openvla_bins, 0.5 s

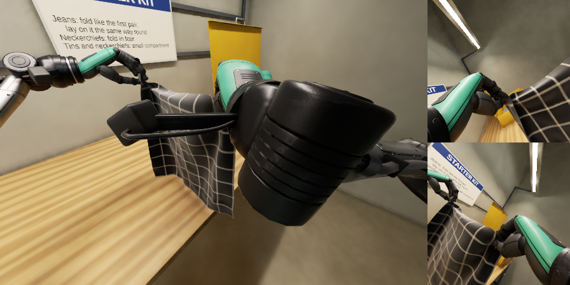R 16 -68 296, -11 15 98, 3 -99 16, 0, tips 14 45 122, 22 55 126, 4 53 124, -13 49 121, -27 51 109. L -209 -182 449, 67 28 69, -47 88 10, 0, tips 15 -42 123, 21 -56 125, 4 -55 125, -13 -52 121, -28 -54 109. Base. Head 0 24. Camera 1296, 0 -84 -54

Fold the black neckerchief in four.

131 143 143 122 129 130 0 128 129 128 128 128 128 128 127 128 128 127 128 128 128 128 131 143 143 125 126 131 0 128 128 128 128 128 128 128 128 128 128 128 128 128 128 128 128 128 128 128 128
